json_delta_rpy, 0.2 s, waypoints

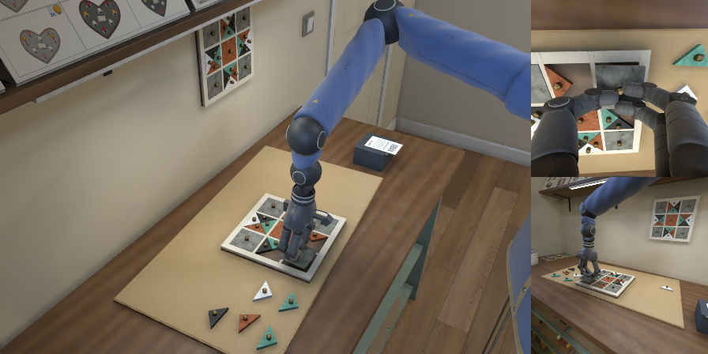R 654 -188 56, 5 3 -100, 26 96 4, 0, tips 0 -13 159, 15 14 161, -15 3 157. Base. Camera 445 764 1004, 24 -78 -58, -96 -29 -1

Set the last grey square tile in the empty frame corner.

{"arm": {"position": {"x": -0.3, "y": -0.8, "z": -8.8}, "rotation": {"roll": -0.1, "pitch": 0.6, "yaw": 0.6}, "thumb": {"thumb_x": 0.0, "thumb_y": 7.8, "thumb_z": -5.0}, "index": {"index_x": 0.0, "index_y": -10.1, "index_z": -5.2}, "middle": {"middle_x": 0.0, "middle_y": -0.2, "middle_z": 0.0}}}
